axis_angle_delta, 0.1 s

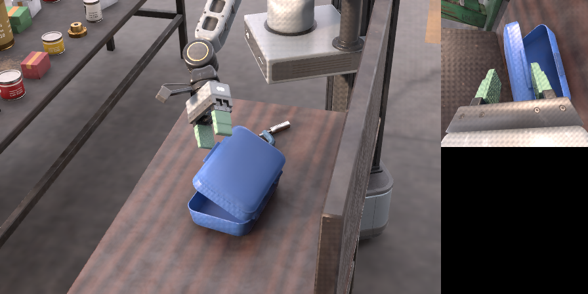R 404 632 147, 2 87 -50, 50 -44 -74, 54. Camera 568 1727 923, -13 -80 -59, -98 19 -4

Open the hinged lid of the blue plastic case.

position: -1.5 1.0 1.8; rotation: -0.62 -0.79 0.00 9.7; gripper: 5.4
